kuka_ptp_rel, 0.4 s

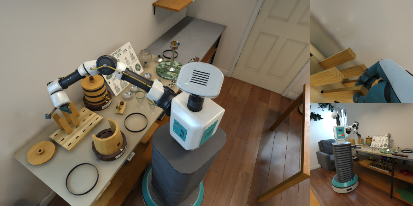R joints -40 132 64 -78 61 -117, 452 -603 992, -30 -3 -95, 33 -94 -7, 9, tips 15 34 124, 21 58 126, 3 58 124, -10 40 66, -22 39 60. Torso joints 307. Base. Camera 491 276 1857, -44 -51 -74, -78 63 3

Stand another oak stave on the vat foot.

PTP_REL {A1 -3.26, A2 5.96, A3 -6.73, A4 9.49, A5 14.33, A6 11.57}
GRIP(0.0)
